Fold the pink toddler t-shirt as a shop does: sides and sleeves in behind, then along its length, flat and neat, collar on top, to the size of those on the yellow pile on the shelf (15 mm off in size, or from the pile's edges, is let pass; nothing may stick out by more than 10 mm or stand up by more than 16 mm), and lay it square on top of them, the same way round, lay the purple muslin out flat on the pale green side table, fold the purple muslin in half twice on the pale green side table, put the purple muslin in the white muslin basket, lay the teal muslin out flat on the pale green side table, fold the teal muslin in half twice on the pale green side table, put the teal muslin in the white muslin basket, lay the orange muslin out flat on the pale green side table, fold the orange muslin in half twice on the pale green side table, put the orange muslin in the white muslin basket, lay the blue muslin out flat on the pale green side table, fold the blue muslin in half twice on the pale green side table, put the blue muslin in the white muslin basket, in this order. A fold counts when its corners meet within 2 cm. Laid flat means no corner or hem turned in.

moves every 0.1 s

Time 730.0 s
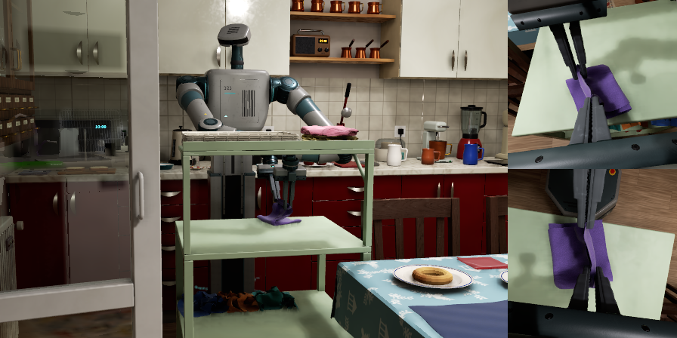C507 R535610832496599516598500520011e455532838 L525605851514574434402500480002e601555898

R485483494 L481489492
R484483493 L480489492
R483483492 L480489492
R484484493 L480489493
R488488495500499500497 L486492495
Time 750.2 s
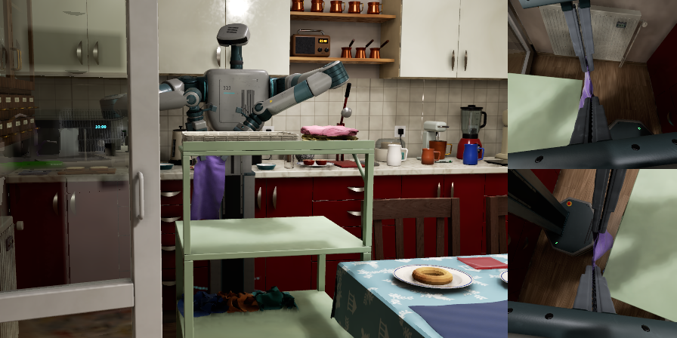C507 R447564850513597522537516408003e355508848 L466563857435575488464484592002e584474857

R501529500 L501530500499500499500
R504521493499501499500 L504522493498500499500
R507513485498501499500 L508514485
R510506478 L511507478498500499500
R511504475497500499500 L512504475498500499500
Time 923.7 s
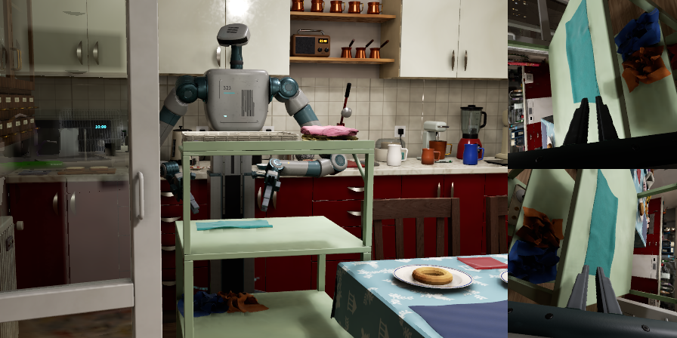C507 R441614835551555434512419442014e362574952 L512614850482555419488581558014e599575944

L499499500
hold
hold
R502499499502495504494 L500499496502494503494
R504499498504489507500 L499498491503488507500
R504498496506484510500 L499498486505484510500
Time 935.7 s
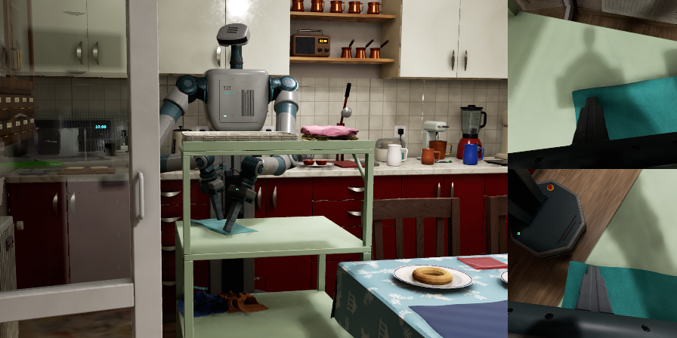C507 R466624841524596516555500417000e376565872 L474624783464590475444500583000e535563878

R508500505500512500500 L483501503500512500500
R508501505500512500500 L483501503500512500500
R509501505500512500500e505510510 L483501504500512500500
R509500505500512500500 L483501505500512500500
R509500504500512500500 L484501506500512500500
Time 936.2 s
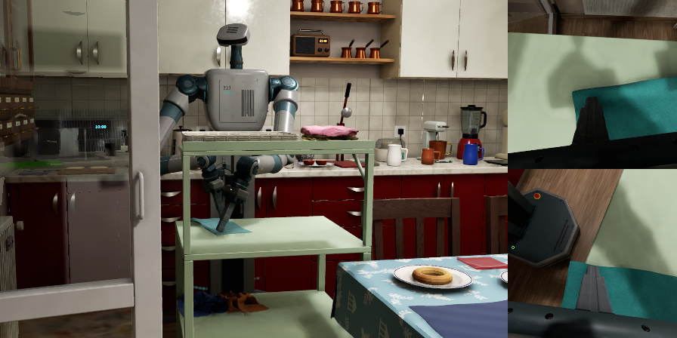C507 R469624843526596512540500409000e378568876 L467624784461590482459500591000e530558874

R508500504500511500500 L484501506500511500500
R508501504500511500500 L484501507500511501500
R508501504500512500500 L483501507500512501500
R509501504500512500500 L484501508500512500500
R509500504500511500500 L484501508500511500500
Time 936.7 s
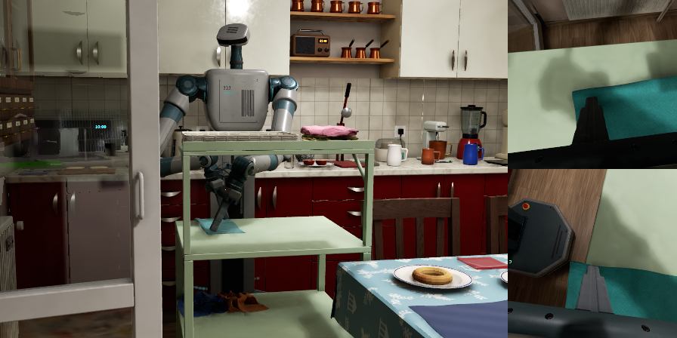C507 R472624844528596508525500403000e379571879 L461624786458590488474500597000e526554871

R507500503500508500500 L489501507500508500500
L494501504
hold
hold
hold
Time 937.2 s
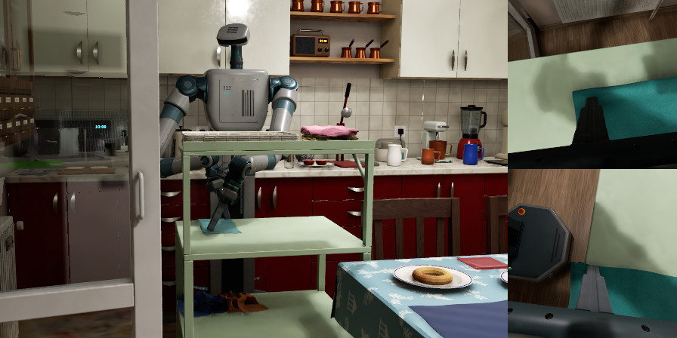C507 R473624844528596506520500402000e380573880 L459624787457590491479500598000e524553870

hold
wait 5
R500495501 L501495502
R499490502 L501490502
R499485502 L502485502
R499483502 L502483502
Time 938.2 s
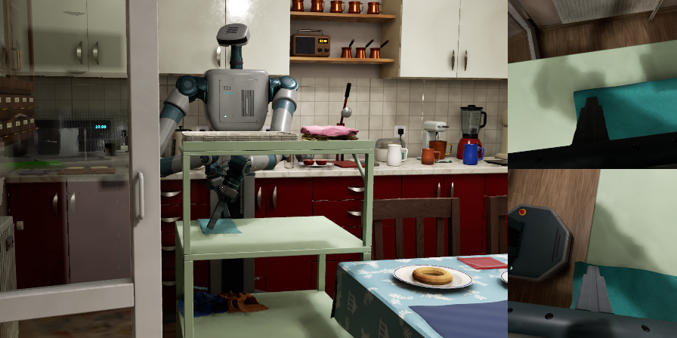C507 R473621844528596506520500402000e380572879 L459621787457590491479500598000e525553870

L502487502
R500493501
R500497501 L501496501
hold
hold
hold
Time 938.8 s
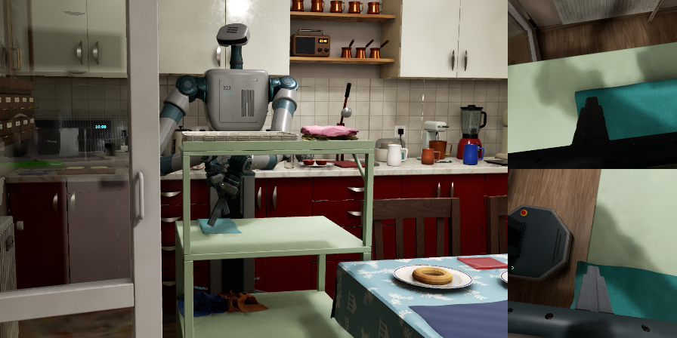C507 R472619844528596506520500402000e380571878 L459619787457590491479500598000e526553870

hold
R494497502496500498540 L505496510496500499540
R486494502491500496540 L510492520491500498540
R479491503487500495540 L514490530487500497540
R474488505483499493523 L517487538483500496520
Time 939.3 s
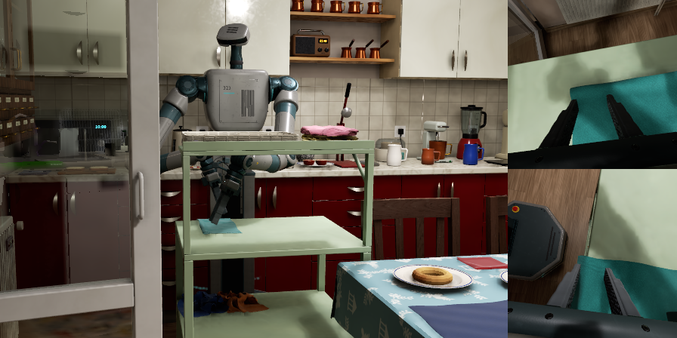C507 R468617845532595497520490402058e373570882 L462617793460590482479510597060e532561876

R471487505481499492500e449487540 L519485543481500495500e543542545
R468486505479499491500 L520484546479501495500
R467487505479499491500 L520484548479501495500
R471490506479499492500 L517488548479500495500
R475495507479499494500 L513492547480500495500
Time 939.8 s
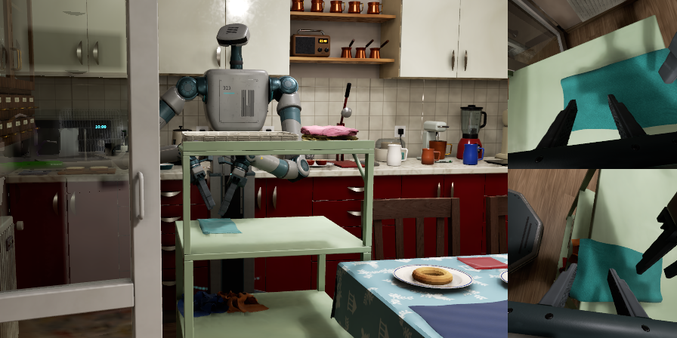C507 R455613846543586472518461410060e352563900 L470611810466583457481539590060e549577896

R479498508480499494500 L510496546480500495500
R481499509480499495500e475489556 L508497544481499495500
R483500509481499495500e488501571 L508498542482499495500
R484500509482499495500e504512587 L507498540483499495500
R483501508482500495500e514515595 L507498540482499495500
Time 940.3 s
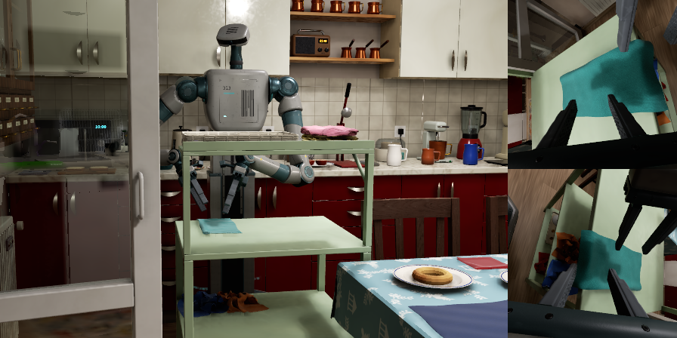C507 R448613850550572452516438423060e343560924 L473610827472572436484562577060e557586916

R480501507482500495500e518510594 L507498541482499495500
R482503507480501496500e524507588 L505501542481499495500
R486506507480501496500e530507580 L501505543480498495500
R492509507479502497500e533507570 L497510543480498495500
R495510507479502497500e533506558 L493512544480497495500
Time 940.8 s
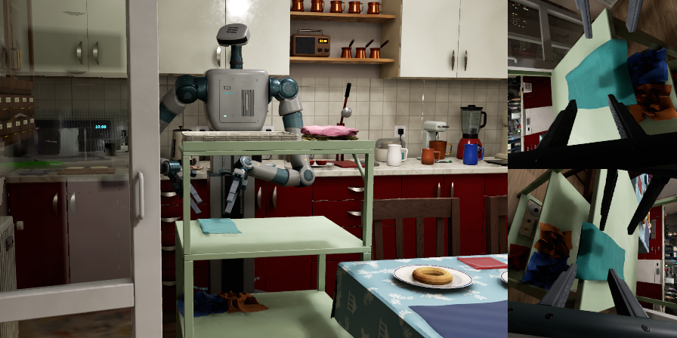C507 R442615852554554435512419443060e352563958 L474612844479554419488581557060e559591939

R496510507479502497500e529504547 L493513543480497494500
R496510507479502496500e525503536 L492513543480497494500
R498510506480502496500e520504525 L494513536480498494500
R499510504481502497500e516506514 L495513524481499495500
R501510502483501497500e512508504 L497514513482499496500
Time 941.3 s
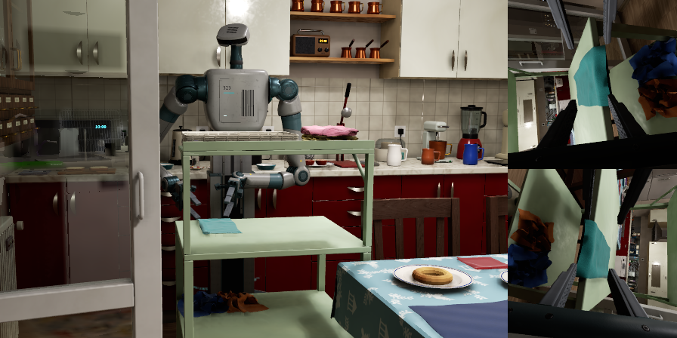C507 R441619855555531422506406467060e361565972 L471618858485532406493594533060e556592961

R501511500483502497500e509509497 L497514506483499496500
R501511499484501497500e506510490 L497514504484499496500
R502511500484501497500e504510485 L497514503484499496500
R501508500487501498500e502509485 L498511503487500497500
hold
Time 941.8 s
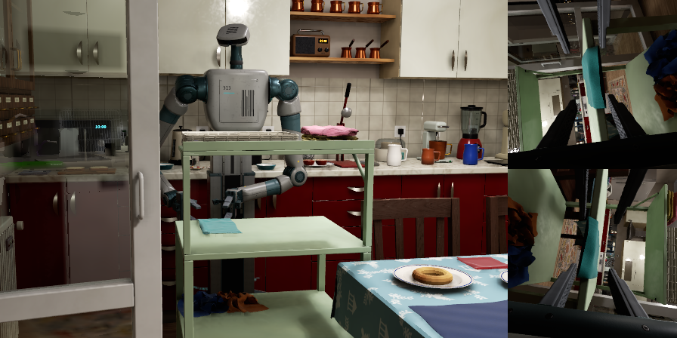C507 R442623854554511417502401488060e364569968 L470623859487512402498599512060e552593962

hold
L501500501499500500500
hold
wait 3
R501500500 L500500500
hold
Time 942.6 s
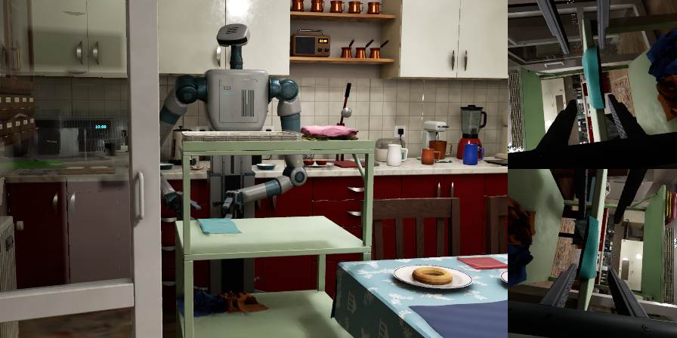C507 R442624854554510416502401489060e364569967 L470624860487510401498599510060e552593961

hold
hold
R502503497498500500492 L502503496498499500492
R502507494496500499500e502507485 L503507492496499499500
R503510491494500499496e502510479 L503510489494498499496
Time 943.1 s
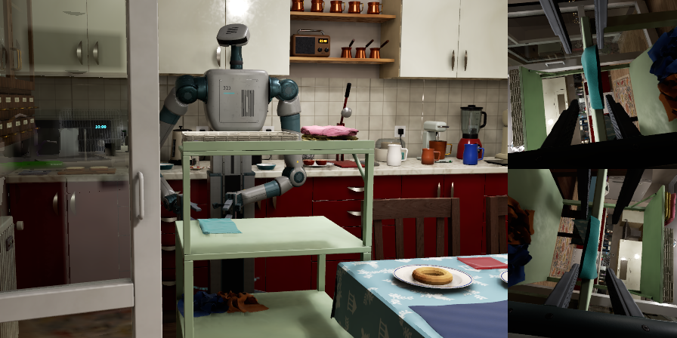C507 R442625853554508416501400492048e364570966 L470625858488508401498600508048e551593960

R503510489494500499500e502510476 L502510487494499499500
R504507486e500508476 L502507485
R504503484e497506476 L504503483
R505501482499500500500e495504475 L505501482
R504499482e494503476 L505499482
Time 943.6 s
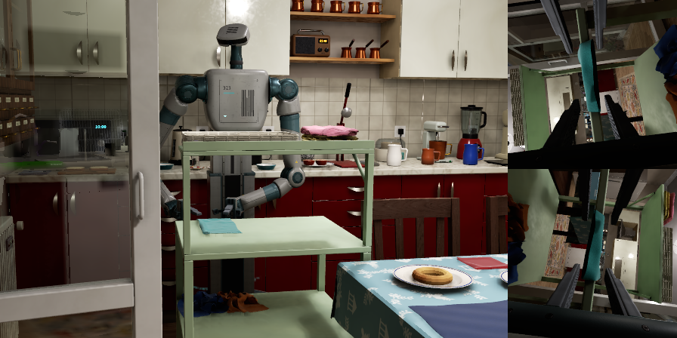C507 R443628847554503416500400497048e364574956 L471627851489503401499600503048e549594954

R504498487e494501481 L504498487
R502496493e493499488 L502497494
R501495499e493497493 L501496499
R501494501e493496496 L501495501
R501495503e495497498 L500495503
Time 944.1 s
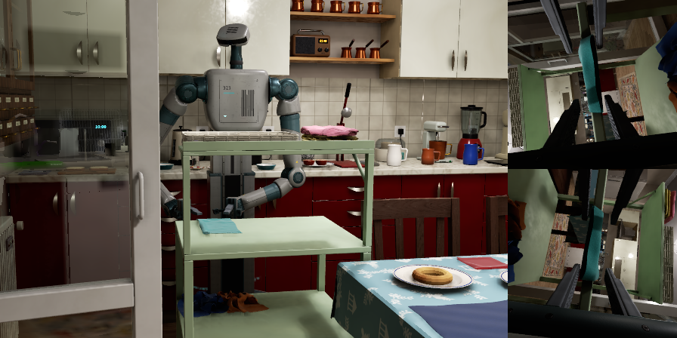C507 R444626844554503416500400497048e362573951 L471626849489503401499600503048e549594952

R501495503e497497501 L500495503
R500496503e497498502 L500495504
R500495503e498498503 L500495504
R500495504e498498504 L500495505
R500493504e498497505 L500494505
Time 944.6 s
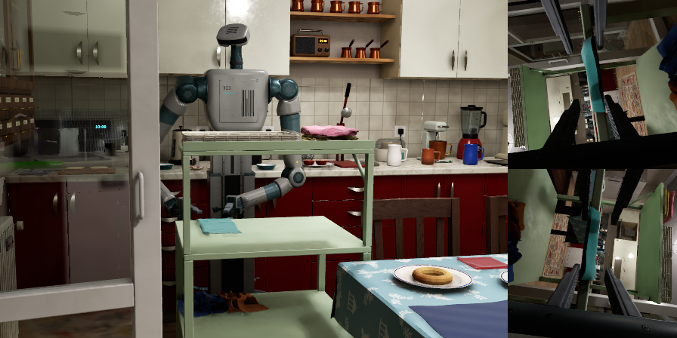C507 R444625845554503416501400497048e360573951 L471625850489503401499600504048e550594953

R500493504 L500494505
R500493504 L500494504
L501495503
hold
R501498501 L501498501
